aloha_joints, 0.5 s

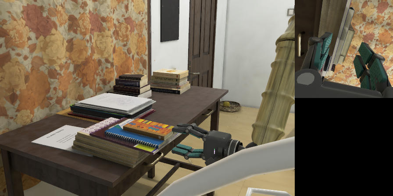R joints 115 -6 22 87 49 85 57, 960 -102 80, 80 -60 0, 0 0 100, 57. Torso joints 505. Base. Camera 1116 668 426, -7 -96 -27, -100 8 -1
[1.999, -0.113, 0.385, 1.516, 0.855, 1.480, 0.997, 0.51, 0.505, 0.000, 0.000, 0.000]

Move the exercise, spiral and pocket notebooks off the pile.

[1.985, -0.097, 0.370, 1.473, 0.838, 1.445, 0.981, 0.51, 0.505, 0.000, 0.000, 0.000]
